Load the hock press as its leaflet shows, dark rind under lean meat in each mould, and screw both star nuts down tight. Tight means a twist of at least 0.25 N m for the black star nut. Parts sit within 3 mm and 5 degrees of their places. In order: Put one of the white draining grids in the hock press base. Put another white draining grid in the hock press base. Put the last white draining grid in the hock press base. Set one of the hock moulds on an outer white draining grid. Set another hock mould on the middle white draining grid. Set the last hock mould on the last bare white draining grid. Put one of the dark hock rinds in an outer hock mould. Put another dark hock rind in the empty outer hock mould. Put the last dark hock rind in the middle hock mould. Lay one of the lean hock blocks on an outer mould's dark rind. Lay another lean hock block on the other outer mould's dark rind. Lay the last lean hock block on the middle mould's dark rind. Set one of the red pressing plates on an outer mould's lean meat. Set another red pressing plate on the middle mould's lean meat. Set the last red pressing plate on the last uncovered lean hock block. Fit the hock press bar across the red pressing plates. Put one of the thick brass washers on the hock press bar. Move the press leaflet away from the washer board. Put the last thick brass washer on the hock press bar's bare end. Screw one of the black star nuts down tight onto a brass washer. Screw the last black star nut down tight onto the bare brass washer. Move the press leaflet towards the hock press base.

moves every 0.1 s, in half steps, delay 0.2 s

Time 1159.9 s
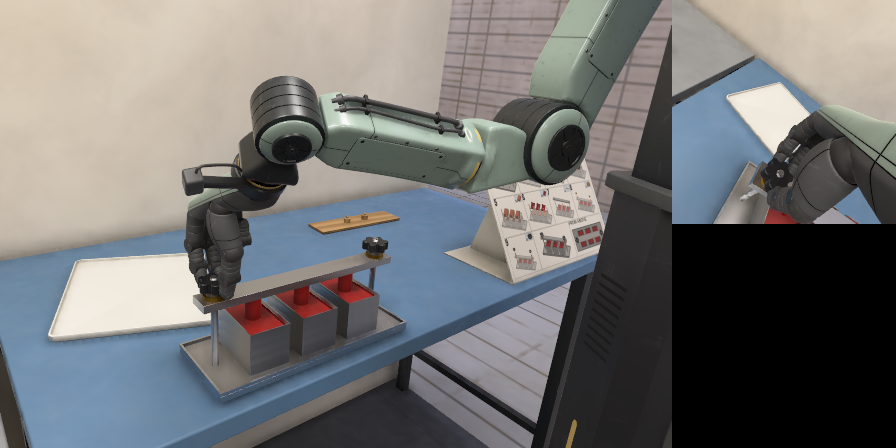C520 R465578403498600501451498587023t518532648i531578650m507571651r487551568e562524412

R503498495501540498500
Rt513529490i496485495m500478489
R507498497498506499500
Rt516529491i496485495
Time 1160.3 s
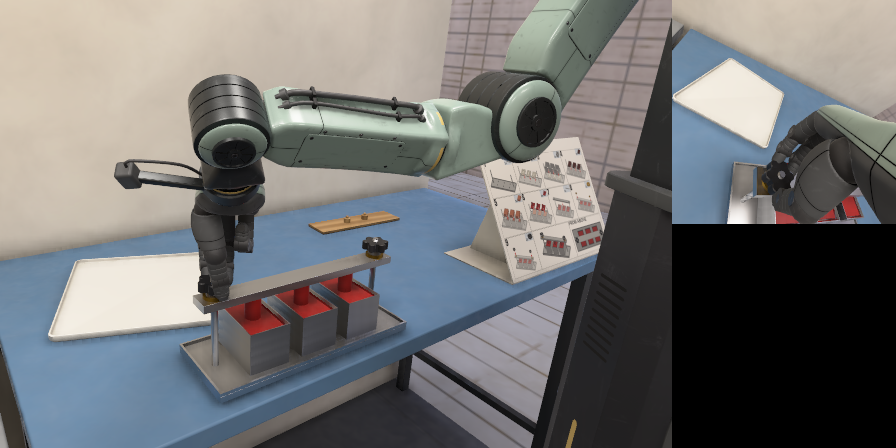C520 R465578403499600502484498599023t511533647i532576650m507573651r487551568e553519407

hold
Rt513522494i497488496m499483492
Rt504508499i499496499m500494498
Rt499500500i500501500m499500500
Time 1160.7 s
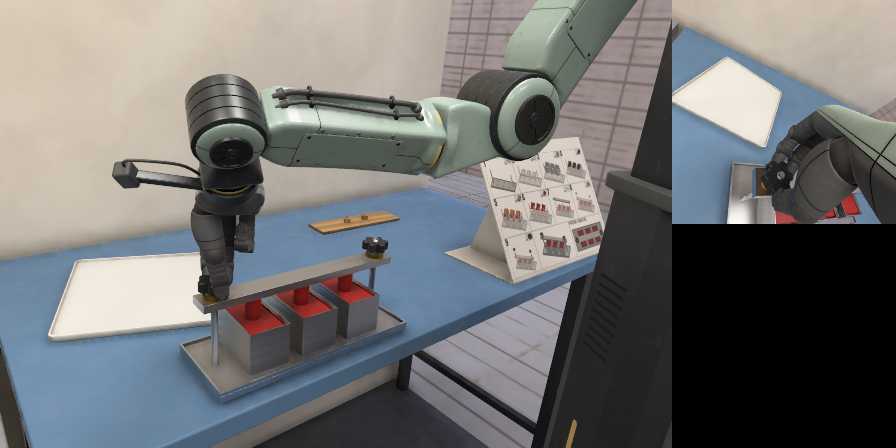C520 R465578403499600502485498599023t512532648i532577650m508573651r487551568e553519407

Rt500499500m499500500
Rt500499500i499500500m500500499
Rt501498499i499500499
Rt501496500i499501499m500501499
